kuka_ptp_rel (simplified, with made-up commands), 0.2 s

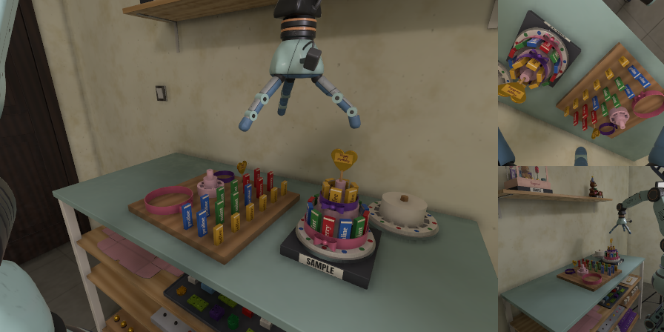R joints 28 10 93 2 73 -118, 412 -208 1193, 0 0 -100, 0 100 0, 142, tips 0 -109 127, 96 55 128, -96 55 128. Torso joints 311. Base. Camera -51 -335 1286, 85 41 -34, 43 -90 0

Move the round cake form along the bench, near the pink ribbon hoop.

PTP_REL {A1 0.10, A2 -0.06, A3 0.07, A4 0.04, A5 -0.02, A6 -0.11}
SET_base({forward 10.9, left -31.6, turn_left -1.48})
